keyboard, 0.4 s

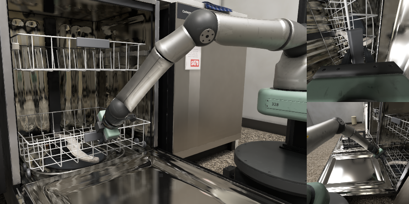R -215 287 929, -47 65 59, 41 76 -50, 36. Camera 424, 0 15 99, 100 -1 0

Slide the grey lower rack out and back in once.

> a20 w24 x10
